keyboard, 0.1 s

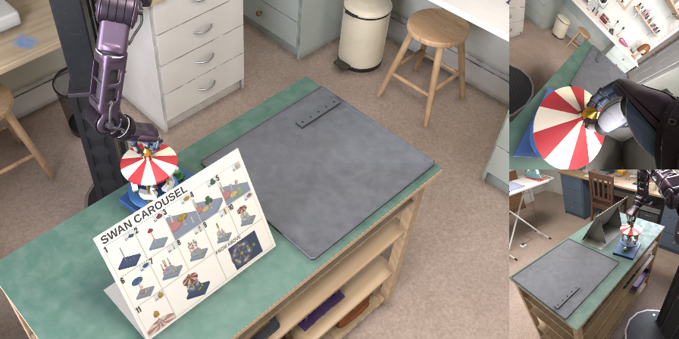R -279 1185 1153, 0 100 0, 84 0 54, 16, tips 12 24 104, 20 53 105, 5 53 105, -8 34 48, -18 34 43. Base. Camera 2197, 0 74 68, 100 0 0

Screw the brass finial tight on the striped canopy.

> e9 x15
